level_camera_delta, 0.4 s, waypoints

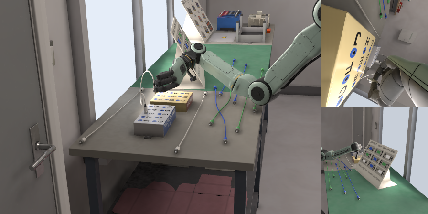R -53 583 1781, -93 35 -12, 13 2 -99, 0, tips 24 42 128, 25 68 131, 8 54 75, -13 52 67. Base. Camera 673, -1 35 94, 100 4 0

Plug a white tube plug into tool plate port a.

R500500501500500499500t502507497i501491495m500500501r500500500 B500500500
